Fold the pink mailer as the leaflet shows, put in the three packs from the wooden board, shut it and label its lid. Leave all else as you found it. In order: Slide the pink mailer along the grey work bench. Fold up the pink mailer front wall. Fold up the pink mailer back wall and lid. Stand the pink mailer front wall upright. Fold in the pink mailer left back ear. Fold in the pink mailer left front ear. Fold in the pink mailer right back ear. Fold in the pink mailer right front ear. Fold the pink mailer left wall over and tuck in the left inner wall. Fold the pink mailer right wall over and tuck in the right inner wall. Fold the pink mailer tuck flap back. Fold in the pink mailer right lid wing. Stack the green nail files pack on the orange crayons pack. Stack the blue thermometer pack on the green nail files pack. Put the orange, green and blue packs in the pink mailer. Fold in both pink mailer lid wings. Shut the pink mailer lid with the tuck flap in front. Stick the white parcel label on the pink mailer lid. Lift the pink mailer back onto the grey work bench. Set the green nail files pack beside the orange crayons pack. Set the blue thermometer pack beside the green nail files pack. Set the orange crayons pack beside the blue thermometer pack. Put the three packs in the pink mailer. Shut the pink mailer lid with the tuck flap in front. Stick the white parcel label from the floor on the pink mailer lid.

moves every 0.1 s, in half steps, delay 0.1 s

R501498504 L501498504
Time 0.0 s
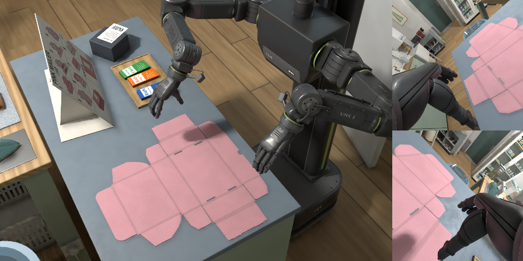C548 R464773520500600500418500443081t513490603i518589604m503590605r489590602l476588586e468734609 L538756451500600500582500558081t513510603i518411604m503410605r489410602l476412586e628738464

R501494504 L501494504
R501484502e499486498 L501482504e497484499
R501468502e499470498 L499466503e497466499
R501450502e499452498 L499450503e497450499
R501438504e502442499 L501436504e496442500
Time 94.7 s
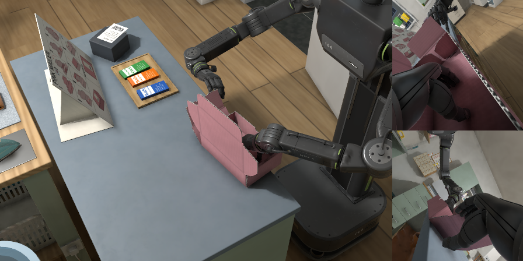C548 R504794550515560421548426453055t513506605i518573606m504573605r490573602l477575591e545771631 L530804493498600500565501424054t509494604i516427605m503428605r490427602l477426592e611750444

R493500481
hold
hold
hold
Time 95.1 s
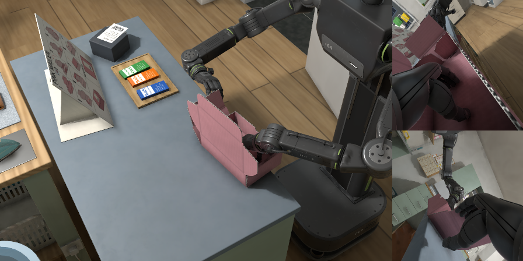C548 R502794548515560421551427454055t513506605i518573606m503573605r489574602l477575591e542770629 L530804493498600500565501424054t509494604i516427605m503428605r490427602l477426592e611751444

hold
R498492484503498497500e488492492
R498482468506496493500m501501501e477484485
R509470451511492485500e471480481
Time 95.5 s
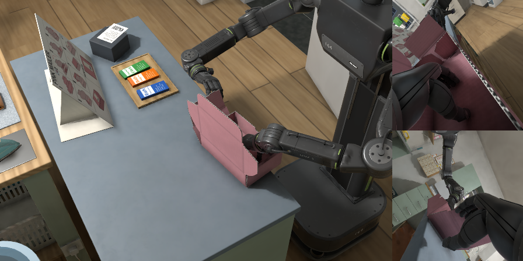C548 R502793546516560422551427454055t513506605i518573606m503572605r489573602l477575591e542770629 L530804493498600500565501424054t509494604i516427605m503428605r490427602l477426592e611751444

R525462443517490478500m500501500
R538462438521486472500
R544468436525484471500
R542482432528482474500
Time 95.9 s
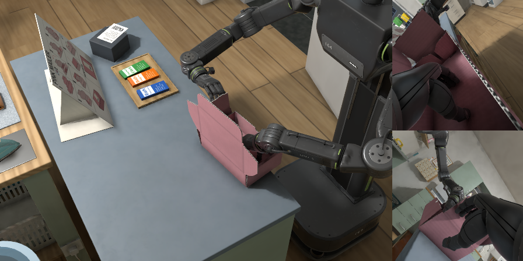C548 R507787536531566431544426449054t513506605i518571606m503573605r489573602l477575591e536766623 L530804493498600500565501424054t509494604i516427605m503428605r490427602l477426592e611751444

R539490429530484482500
R529498431533490498500i500503500
R518504437536496514500
R505508447539500523500i500505500e466468468
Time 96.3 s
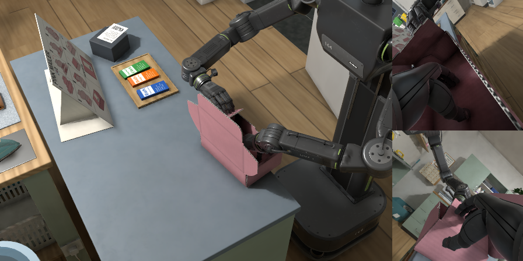C548 R512786525539576447544435439055t513506605i518573606m503573605r489573602l477575591e532765615 L530804493498600500565501424054t509494604i516427605m503428605r490427602l477426592e611750444

R495510455539500528500i500503499e464462469
R487514460539500530500i500500499
R482518466537500529500i500499500
R487514477526500522500m500499500
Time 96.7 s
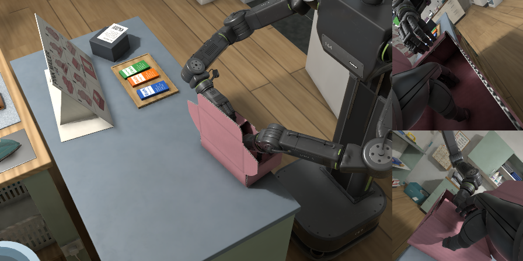C548 R511789519526591467553458427056t513506605i518574605m503574605r489573602l477575591e526758609 L530804493498600500565501424054t509494604i516427605m503428605r490427602l477426592e611751444

R493508488i500499500
Ri500499500
hold
hold
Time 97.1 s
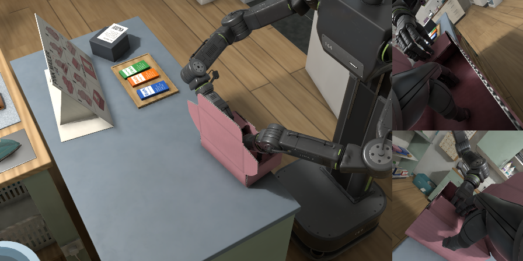C548 R510790517521594472555465424055t513506605i518573605m504574605r489573602l477575591e525757608 L530804493498600500565501424054t509494604i516427605m503428605r490427602l477426592e611751444

R504508494514502509500t500503499i500495500m500495500r500495500l500494500
R507516491525500516500
R506520493531500518500t500504500i500495500r500495500l500495500
R502518499527500515500t500501500i500495500m500495500r500495500l500495500
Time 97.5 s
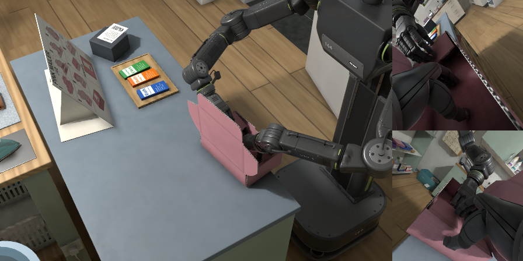C548 R510792517515597482557477421049t513508604i518569605m504570605r489569602l477569592e523755606 L530804493498600500565501424054t509494604i516427605m503428605r490427602l477426592e611751444

R499518503523500510500i500495500m500501500r500495500l500494500e489480487
R498516505520500507500t500505500i500498500m500499500l500497500e489478487
R498516507517500506500t500508500i500497500m500499500e489480489
R498516507515500505500t500508500i500496500m500497500l500499500e492484490
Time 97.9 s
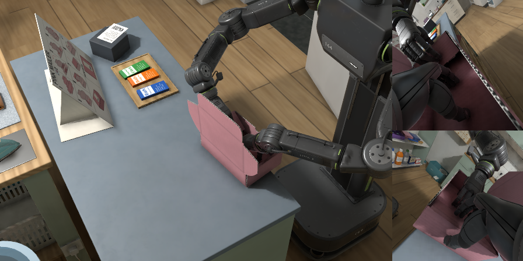C548 R510795518509599494558490419042t513512604i518566605m504569605r489565602l477565592e521752604 L530804493498600500565501424054t509494604i516427605m503428605r490427602l477426592e611750444

R498516507511498502500t500507499m500497500l500498500e494488490
R498516507511498500500i500495499m500496500l500497500
R499516509507498497500t501505499i500494499m500496500r501498499l500497500
R499518509506500498500r501497499l500497500e496494495
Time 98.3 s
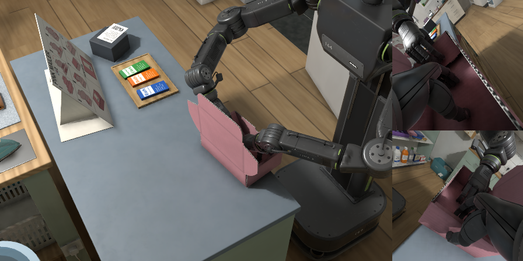C548 R509797519509600501558495419032t513519604i517562605m504565605r489564602l476562592e521750602 L530804493498600500565501424054t509494604i516427605m503428605r490427602l477426592e611750444

R500518511503500497500i500495500m500497500e496494500
R500514511t500503500r500500501l501498500e497494503
R497510510t500503500i500496500m500498500l501498500e499496503
R497508508t500504500i500496500m500498500r500499500l500498500
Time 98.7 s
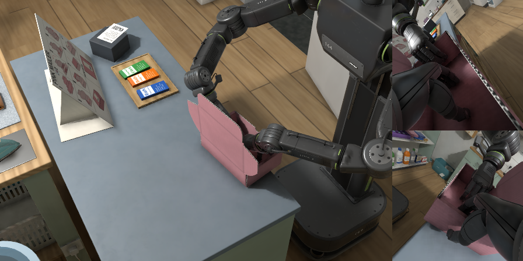C548 R509800520510599502558495419027t513522603i517560605m504562605r490563602l477560592e520749603 L530804493498600500565501424054t509494604i516427605m503427605r490427602l477426592e611751444

R495506508497500497500t500505499i500495499m500497499l500497500
R495504508494502496500t500506499i500493499m500496500l500499500
Rt500506499i500492499m500496500
Rt500506499m500495500r500498500l500499500
